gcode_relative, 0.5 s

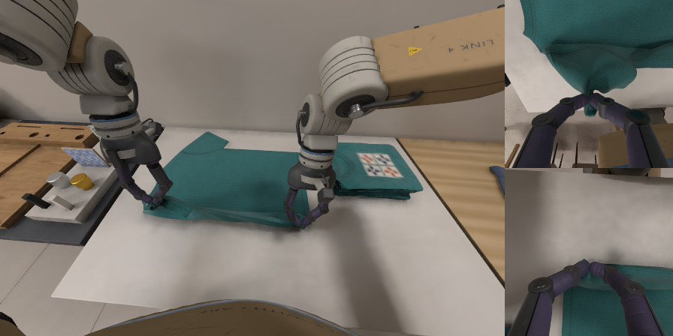R 282 -95 71, -39 0 -92, -1 100 0, 0, tips 0 -8 146, 0 8 147. L 274 229 137, -25 0 -97, 0 -100 0, 0, tips 0 9 146, 0 -7 146. Base. Head 5 49. Camera 112 7 446, 65 5 -76, 8 -100 0

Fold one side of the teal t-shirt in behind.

T1 G91 G1 X11.5 Y0.0 Z-4.5 A0.0 B3.3 C0.0 S0.0
T2 G91 G1 X27.2 Y-0.2 Z-13.2 A0.2 B2.7 C0.0 S0.0
